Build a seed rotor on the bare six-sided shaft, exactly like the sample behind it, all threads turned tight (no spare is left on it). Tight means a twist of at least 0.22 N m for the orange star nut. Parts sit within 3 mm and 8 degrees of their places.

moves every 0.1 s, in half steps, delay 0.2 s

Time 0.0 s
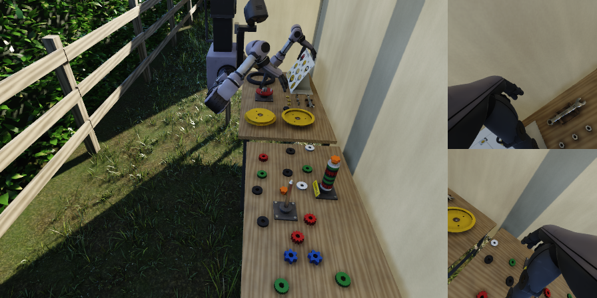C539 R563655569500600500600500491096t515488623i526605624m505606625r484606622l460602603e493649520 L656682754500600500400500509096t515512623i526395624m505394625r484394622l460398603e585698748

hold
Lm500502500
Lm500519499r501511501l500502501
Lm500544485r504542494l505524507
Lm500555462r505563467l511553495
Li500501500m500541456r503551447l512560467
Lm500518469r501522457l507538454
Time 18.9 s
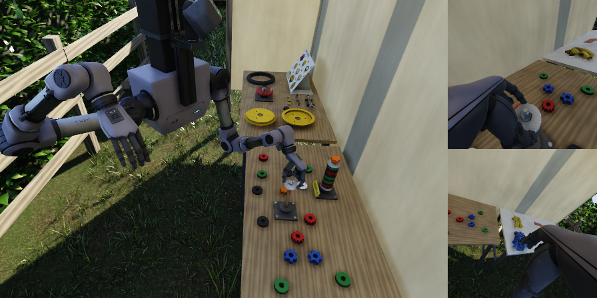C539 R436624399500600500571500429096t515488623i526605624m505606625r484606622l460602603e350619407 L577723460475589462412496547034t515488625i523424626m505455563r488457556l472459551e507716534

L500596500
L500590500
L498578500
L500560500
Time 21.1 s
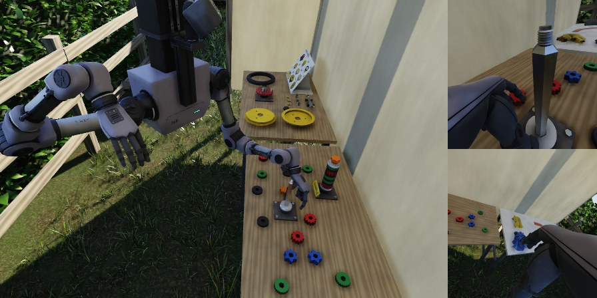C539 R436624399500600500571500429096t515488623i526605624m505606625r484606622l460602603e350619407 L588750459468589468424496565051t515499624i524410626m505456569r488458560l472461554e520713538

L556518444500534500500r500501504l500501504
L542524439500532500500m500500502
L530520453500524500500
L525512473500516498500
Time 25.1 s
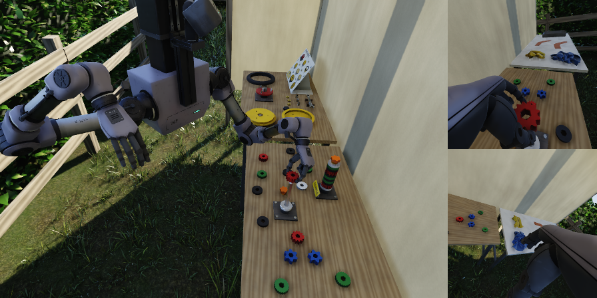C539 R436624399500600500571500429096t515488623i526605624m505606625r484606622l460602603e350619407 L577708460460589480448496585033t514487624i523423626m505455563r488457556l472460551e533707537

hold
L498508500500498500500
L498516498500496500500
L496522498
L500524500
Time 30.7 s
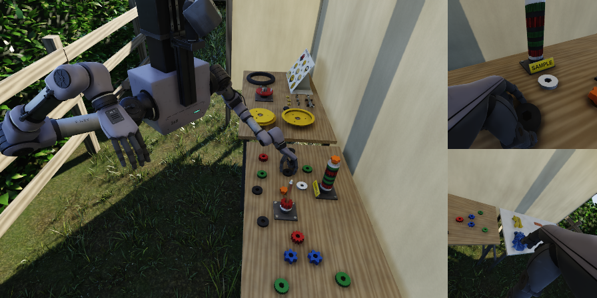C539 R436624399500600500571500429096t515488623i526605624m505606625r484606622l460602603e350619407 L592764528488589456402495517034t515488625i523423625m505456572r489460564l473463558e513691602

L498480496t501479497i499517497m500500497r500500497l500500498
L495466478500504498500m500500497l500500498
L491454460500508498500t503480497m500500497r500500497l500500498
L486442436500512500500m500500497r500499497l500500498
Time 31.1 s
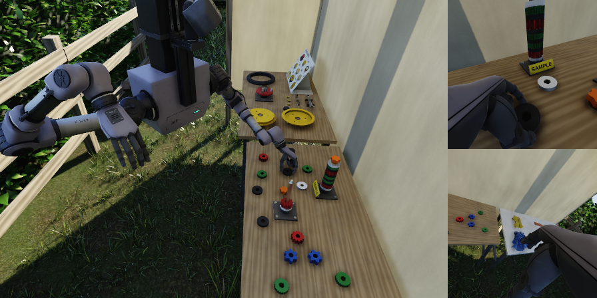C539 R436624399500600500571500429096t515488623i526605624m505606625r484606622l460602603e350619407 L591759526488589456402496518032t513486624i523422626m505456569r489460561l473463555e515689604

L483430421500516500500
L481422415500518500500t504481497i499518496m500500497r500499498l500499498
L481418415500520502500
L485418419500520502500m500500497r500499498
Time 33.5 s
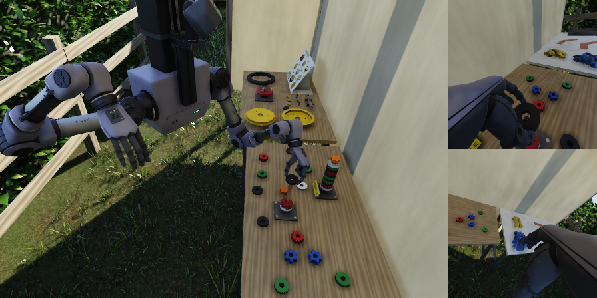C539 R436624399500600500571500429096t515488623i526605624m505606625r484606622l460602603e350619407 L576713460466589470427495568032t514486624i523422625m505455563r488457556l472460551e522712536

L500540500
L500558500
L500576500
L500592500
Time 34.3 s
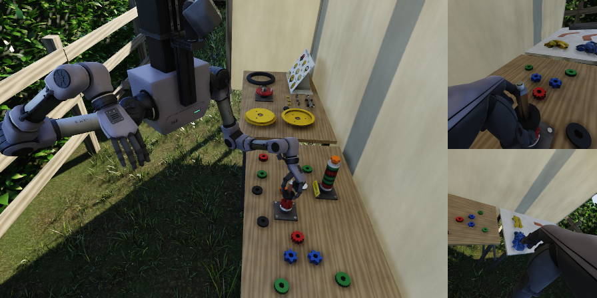C539 R436624399500600500571500429096t515488623i526605624m505606625r484606622l460602603e350619407 L576740460466589470427495568033t514487624i523422625m505455563r488457556l472460551e513716540

L498522500
L498508500
hold
hold
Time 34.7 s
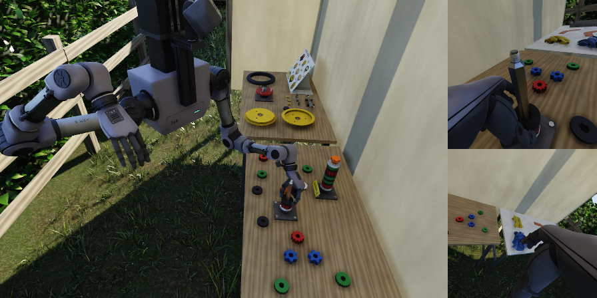C539 R436624399500600500571500429096t515488623i526605624m505606625r484606622l460602603e350619407 L576746460467589470427496568033t515487625i523422625m505455563r488457556l472460551e511716540

hold
L500502500t502490499i499509499
Lt500501500i500501500
Li500499500
L498498500
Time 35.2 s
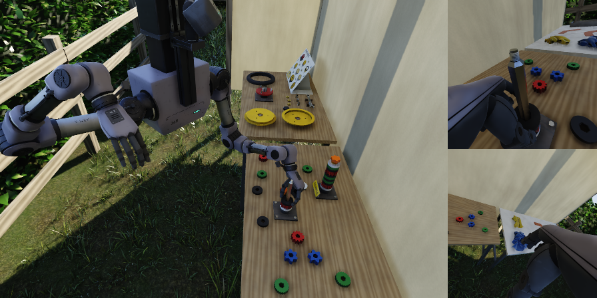C539 R436624399500600500571500429096t515488623i526605624m505606625r484606622l460602603e350619407 L576746460467589470427496568033t515487625i523422625m505455563r488457556l472460551e511716540

L498490500t500501500i500499500
L502482504
L507480520500504500500t500504500i500496500m500500501
L515480541500506500500t500507500i501492500m500501505r500502504l500501504
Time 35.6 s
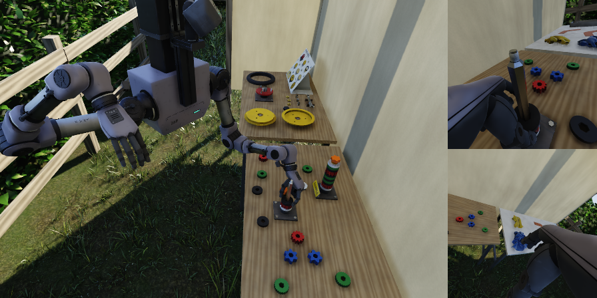C539 R436624399500600500571500429096t515488623i526605624m505606625r484606622l460602603e350619407 L576744460467589470427496568036t515489625i524420625m505455563r488457556l472460551e512716541

L522484569500510500500t500509500i501490500m500500506r500501505
L525490589500514500500m500500506r500501505l500501505
L521502603500516500500m500500506r500501505l500501504
L513510602500516502500m500501505r500501504l500501504
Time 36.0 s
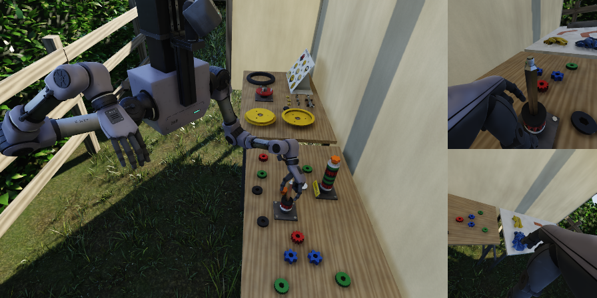C539 R436624399500600500571500429096t515488623i526605624m505606625r484606622l460602603e350619407 L580741473465590473432496573049t515497625i524410626m505456569r488458560l473461555e520712558

L507514604500518502500r500501504l500501503
L505512602498518500500
L505508598498518500500
L505504590500518502500
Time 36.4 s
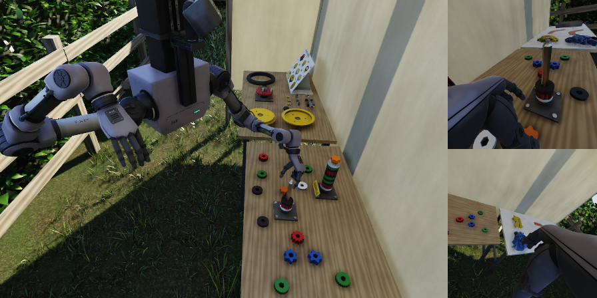C539 R436624399500600500571500429096t515488623i526605624m505606625r484606622l460602603e350619407 L582743493462589477440495580051t514499625i525409626m505457574r489459565l473462559e530697585

L506500566500514502500
L505498538500508500500
L501500518
hold
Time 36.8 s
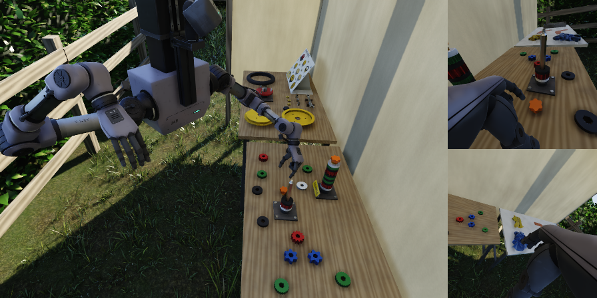C539 R436624399500600500571500429096t515488623i526605624m505606625r484606622l460602603e350619407 L583744510459589481450496586051t514499625i525409626m505457574r489459566l473462559e537680599

hold
hold
B500497500
B501487500
B502472500
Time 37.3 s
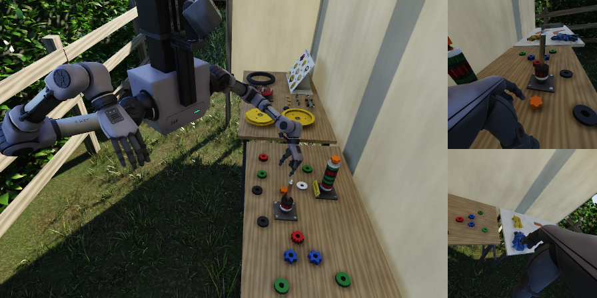C539 R436624399500600500571500429096t515488623i526605624m505606625r484606622l460602603e350619407 L583744511459589481450496587051t514499625i525409626m505457574r489459566l473462559e537679599

B502458500
B502448499
B503441499
B504437500
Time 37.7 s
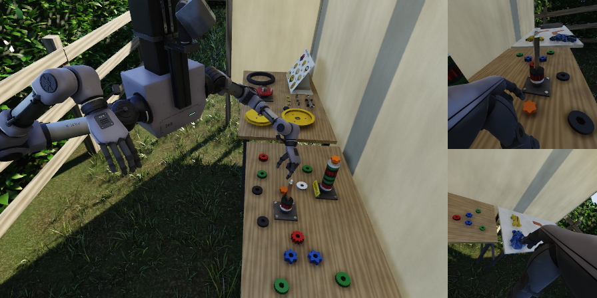C539 R427624389500600500571500429096t515488623i526605624m505606625r484606622l460602603e340618395 L574744501459589481450496587051t514499625i525409626m505457574r489459566l473462559e527679587

B504439500
B503446499
B502455499
B502467500
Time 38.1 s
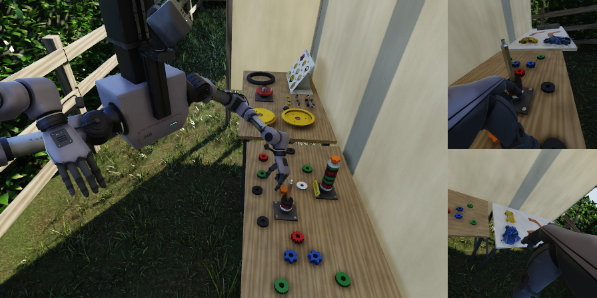C539 R408624368500600500571500429096t515488623i526605624m505606625r484606622l460602603e323619376 L555744479459589481450496587051t514499625i525409626m505457574r489459566l473462559e510680568

B501481500
L504498504
hold
hold
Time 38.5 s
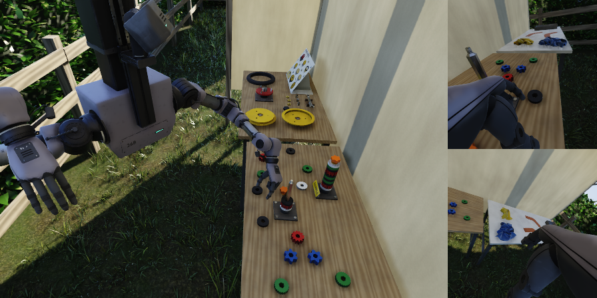C539 R401624361500600500571500429096t515488623i526605624m505606625r484606622l460602603e316619369 L548744472459589481450496587051t514499625i525409626m505457574r489459566l473462559e504680561

hold
hold
hold
hold
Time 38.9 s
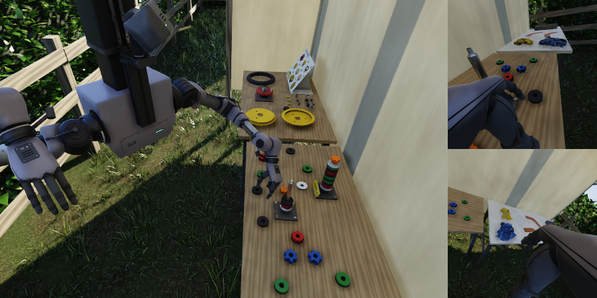C539 R402624361500600500571500429096t515488623i526605624m505606625r484606622l460602603e316619369 L549744472459589481450496587051t514499625i525409626m505457574r489459566l473462559e504679561

L502502512500506500500
L505508530500514500500
L508512554500526500500
L510516568500534500500
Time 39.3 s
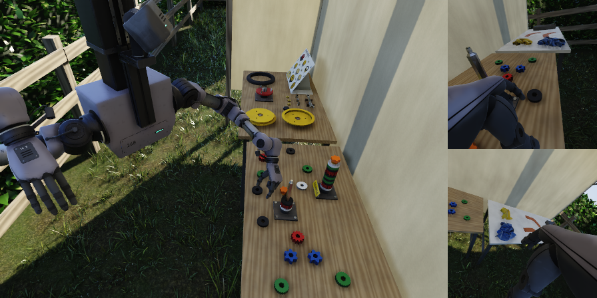C539 R401624361500600500571500429096t515488623i526605624m505606625r484606622l460602603e316619369 L549745475458589483454496589051t514499625i525409626m505457574r489459566l473462559e505677562

L512518576500538500500
L512518578500538500500
L512518578500538500500
L512518578502540500500
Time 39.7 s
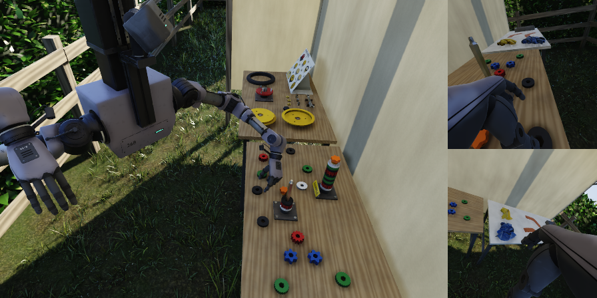C539 R401624361500600500571500429096t515488623i526605624m505606625r484606622l460602603e316619369 L552749493456589495482496598051t514499625i525409626m505457574r489459566l473462559e509673561

L510518578502540500500
L510518578502540500500
L510520578502540500500
L508518574502538502500
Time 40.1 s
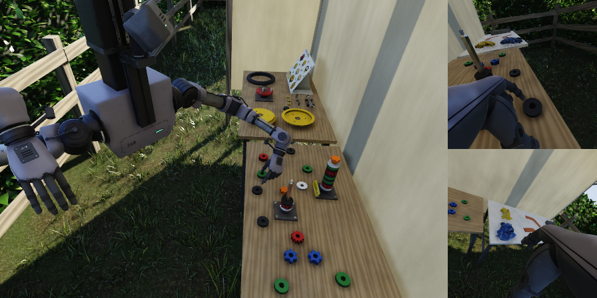C539 R401624361500600500571500429096t515488623i526605624m505606625r484606622l460602603e316619369 L554752508456590507507496600051t514499625i525409626m505457574r489459566l473462559e511676557

L506514558502530502500
L505510540502520500500
L501506520502512500500
hold
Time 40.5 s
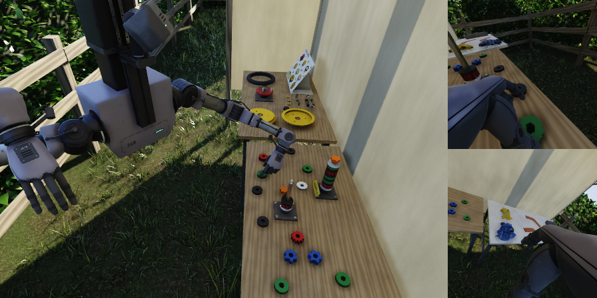C539 R401624361500600500571500429096t515488623i526605624m505606625r484606622l460602603e316619369 L555755521458589516528496596051t514499625i525409626m505457574r489459566l473462559e513680551

hold
hold
hold
hold
L502514500t501498500i500504500
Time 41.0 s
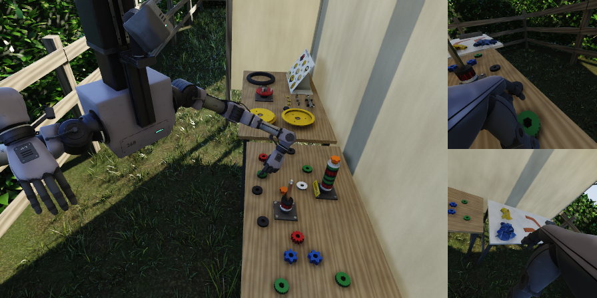C539 R401624361500600500571500429096t515488623i526605624m505606625r484606622l460602603e316619369 L555755522458589518530496595051t514499625i525409626m505457574r489459566l473462559e514681550

L502526500t500494500i499508500
L500536500t500491500i499510500
L500536500t500489500i499511500
L500528500t500490500i499511500
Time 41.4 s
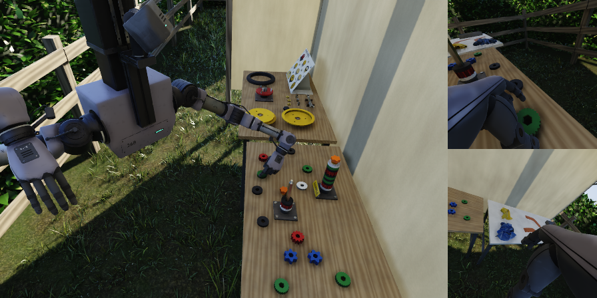C539 R401624361500600500571500429096t515488623i526605624m505606625r484606622l460602603e316619369 L555760522458589517530496595042t515494625i524416626m505457574r489459566l473462559e514684546

L500516500t500491500i499511500
L500508500t500499500i500503500
Lt500492499i499509498m500500498r500500498l500500498
Lt501485498i499516497m500500497r500500497
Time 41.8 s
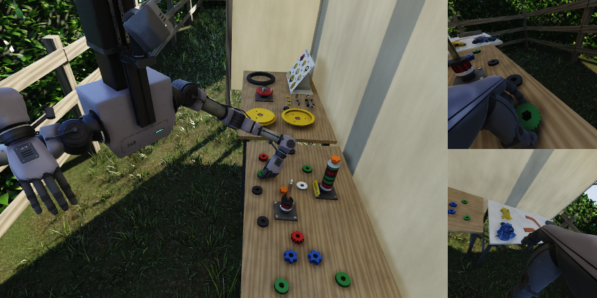C539 R402624361500600500571500429096t515488623i526605624m505606625r484606622l460602603e316619369 L555764522458589517530496595034t515489625i523422626m505457574r489459566l473462559e514687542

L500500500t501483498i499516497m500500497l500500497
L500488500500498498500t502480497i499518496m500500497r500500497
L502472496500496498500i499519496m500500497r500500497l500500498
L512448484500486500500m500500497l500500498
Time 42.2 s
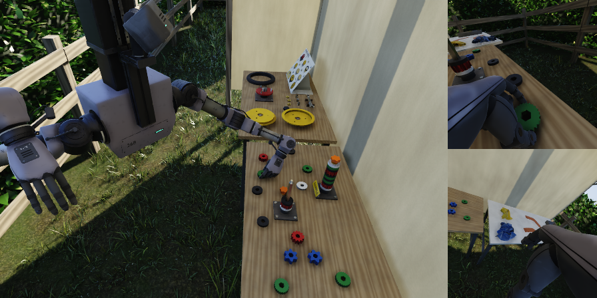C539 R401624361500600500571500429096t515488623i526605624m505606625r484606622l460602603e316619369 L555763522458589517530496595033t514488624i523423625m505457570r489459562l473462556e514686543

L525430465500474500500m500500497r500500497l500500498
L534420449500464500500
L536420441498462500500m500500497r500499497l500499498
L538420435498460502500
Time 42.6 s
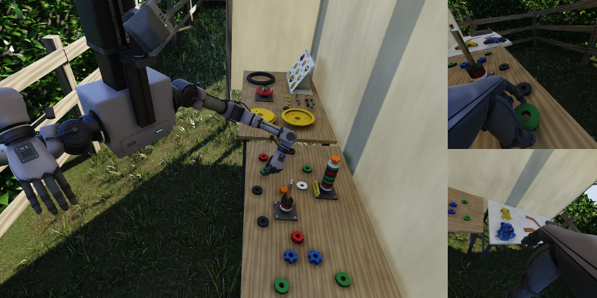C539 R402624361500600500571500429096t515488623i526605624m505606625r484606622l460602603e316619369 L560750515456589511514495599032t514487624i523423625m505457567r488459559l473462554e515678552

L538422433498460502500
L538422431498460500500m500499498r500499499l500499498
L536420431500460500500
L534422431500460500500
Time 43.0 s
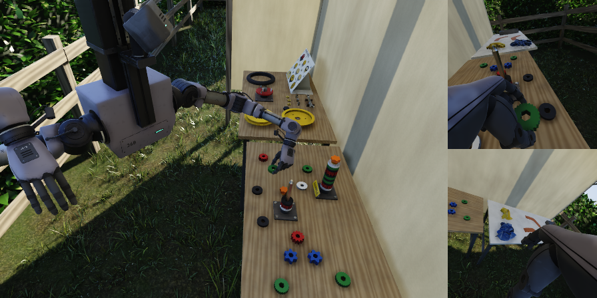C539 R401624361500600500571500429096t515488623i526605624m505606625r484606622l460602603e316619369 L567734501455589498486495599032t514487624i523423625m505456564r488458557l473461552e518667557

L532426431498460500500
L528426427498460500500
L526432425498460500500
L521436417498460498500
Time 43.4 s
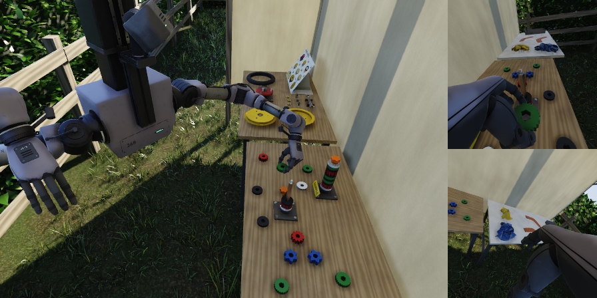C539 R401624361500600500571500429096t515488623i526605624m505606625r484606622l460602603e316619369 L575716484457589484456495589033t514487624i523423625m505456563r488458556l472461551e520658560

L515448416500462498500
L505470416500464500500
L498490422498468500500
L496508446498478500500t504481498m500499500r500499499l500499500
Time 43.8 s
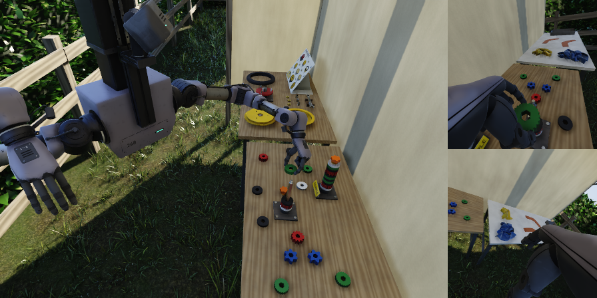C539 R402624361500600500571500429096t515488623i526605624m505606625r484606622l460602603e316618369 L577707468463589475436495576033t514487624i523423625m505456563r488458556l472461551e520664556

L497518476500488500500
L498514494500494500500
hold
L500502500
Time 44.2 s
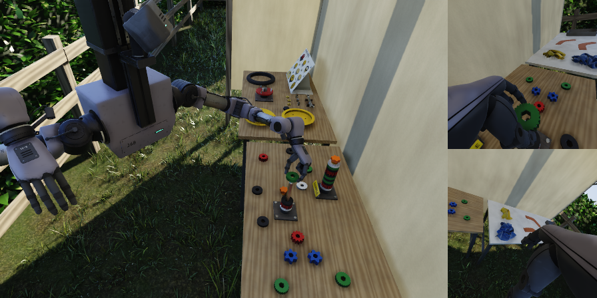C539 R401624361500600500571500429096t515488623i526605624m505606625r484606622l460602603e316618369 L577709460466589470427495569033t514488624i523423625m505455563r488457555l472460551e518675550

hold
hold
L500508498
L498516494
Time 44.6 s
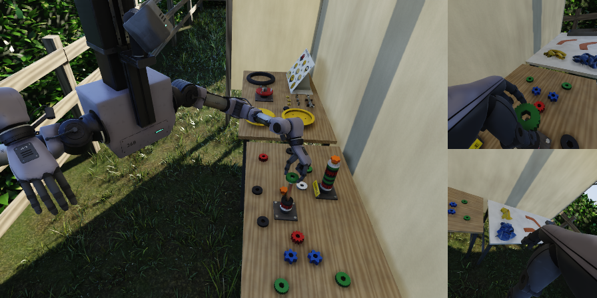C539 R401624361500600500571500429096t515488623i526605624m505606625r484606622l460602603e316619369 L577709460466589470427495569033t515488624i523423625m505455563r488457555l472460551e518675550

L498522496
L500526498
L500532502
L500538500
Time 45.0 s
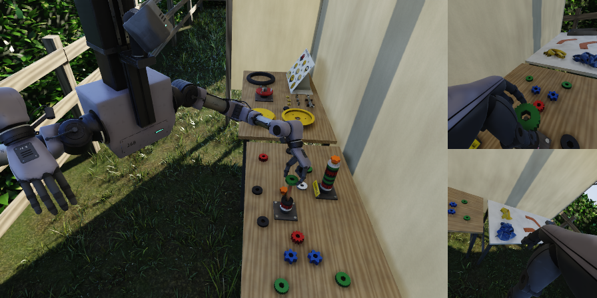C539 R401624361500600500571500429096t515488623i526605624m505606625r484606622l460602603e316619369 L577714460466589470427495569033t515488624i523423625m505455563r488457555l472460551e517679548

L500556500
L500574498
L500586500
L500586500
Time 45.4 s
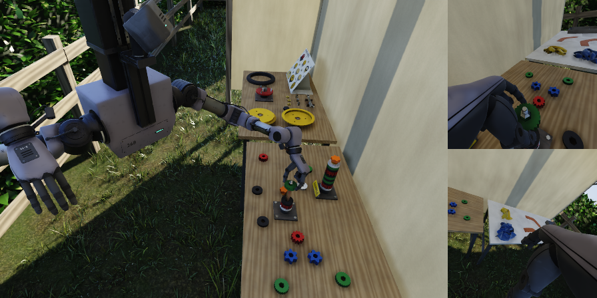C539 R401624361500600500571500429096t515488623i526605624m505606625r484606622l460602603e316619369 L577725460466589470427495569034t515488624i523424625m505455563r488457555l472460551e513686544

L500576500
L498556500
L500534500
L500516500
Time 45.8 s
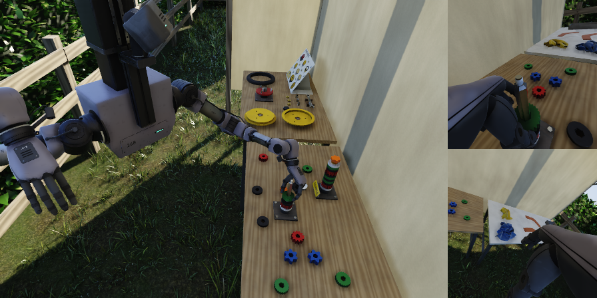C539 R401624361500600500571500429096t515488623i526605624m505606625r484606622l460602603e316618369 L576741460466589470427495569034t515488624i523424625m505455563r488457555l472460551e508694538

L500506500
hold
hold
L500502500t503485499i499514498
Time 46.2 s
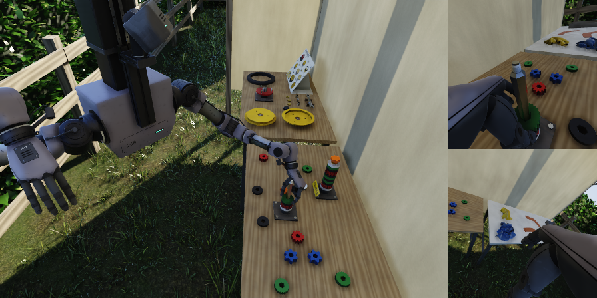C539 R401624361500600500571500429096t515488623i526605624m505606625r484606622l460602603e316619369 L576743460466589470427495569034t515488624i523424625m505455563r488457555l472460551e508695537

Lt501495500i500505500
L500500500t499500500i500499500
L500498500t499500500
L500490500t500501500i500499500
L502484502500498500500
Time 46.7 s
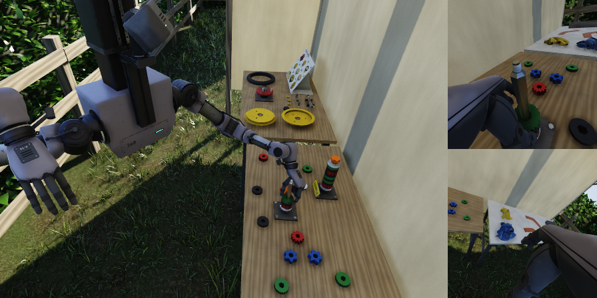C539 R401624361500600500571500429096t515488623i526605624m505606625r484606622l460602603e316619369 L576743460466589470427495569036t514490625i523422626m505455563r488457555l472460551e508695537

L513484518500488500500t500503500i500498500
L525490535500476500500t501506500i501493500m500501503r500501503l500501502
L530496551500468500500t500508500i501490500m500500506r500501505l500501504
L532500559500464500500t500507500i501490500m500500506r500501505l500501504
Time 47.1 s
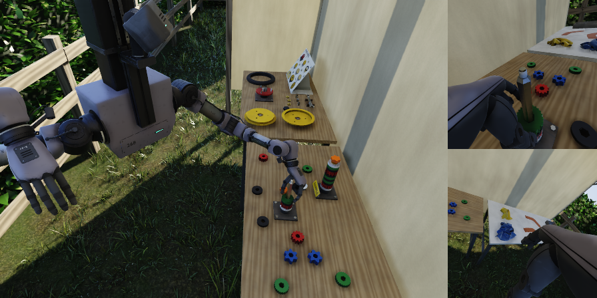C539 R401624361500600500571500429096t515488623i526605624m505606625r484606622l460602603e316619369 L580740464470589466420495560043t515494625i524417626m505455565r488457557l472460552e508692541

L530504561500464500500t500504500m500500506r500501505l500501505
L528504563500462500500m500501505r500501505l500501504
L526504563500462500500m500501504r500501504l500501504
L524506563500464500500r500501503
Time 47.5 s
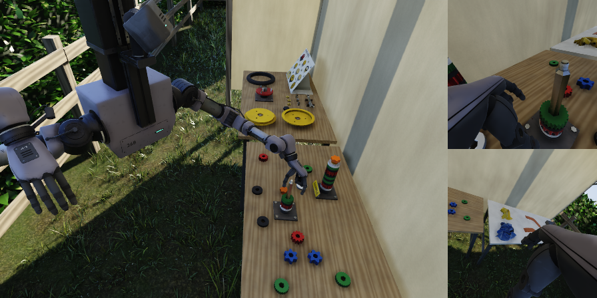C539 R401624361500600500571500429096t515488623i526605624m505606625r484606622l460602603e316619369 L587740477480589459407495536052t515499625i525409626m505456572r489459564l473462558e507686552

L522508563500462500500
L520508565500462498500m500500501r500501501
L518508565500462498500
L516508565500462500500
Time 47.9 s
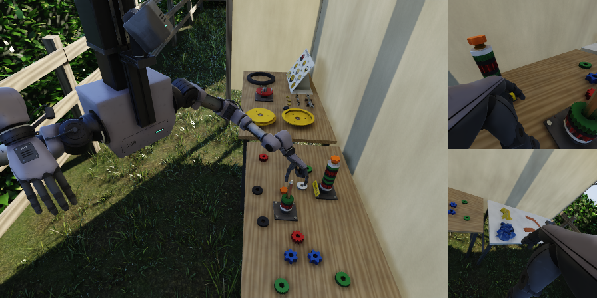C539 R401624361500600500571500429096t515488623i526605624m505606625r484606622l460602603e316619369 L591742489490589456401495513052t515499625i525409626m505456574r489460566l473462559e505680559

L516508565500462500500
L514508566500462500500
L512508566500462500500
L510508564500462500500
